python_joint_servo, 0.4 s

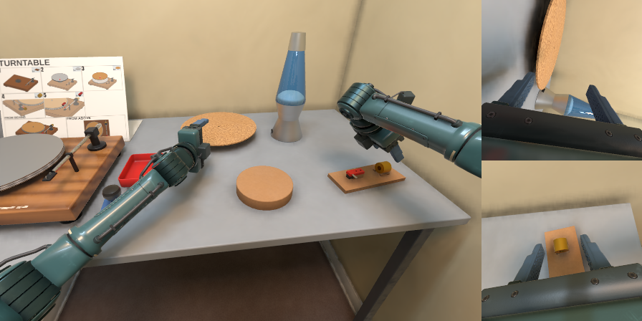R joints 89 33 -87 61 44 -100 -82, 635 -401 97, 19 -68 -71, -96 -27 -1, 60. L joints 51 19 -48 78 -4 -33 -40, 725 92 92, 96 -24 -14, 14 -2 99, 86. Torso joints 245. Base. Head -1 34. Camera 118 -2 413, 83 -2 -55, -2 -100 0
right.servo_j([1.550, 0.581, -1.516, 1.069, 0.761, -1.739, -1.432])
right.gripper.move(0.060)
left.servo_j([0.886, 0.338, -0.835, 1.369, -0.066, -0.582, -0.692])
left.gripper.move(0.086)
torso.move(0.245)
base.move(0.000, 0.000, 0.000)
head.move(-0.020, 0.587)

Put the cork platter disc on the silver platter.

right.servo_j([1.518, 0.549, -1.554, 0.993, 0.767, -1.664, -1.418])
left.servo_j([0.960, 0.262, -0.851, 1.101, -0.058, -0.428, -0.704])
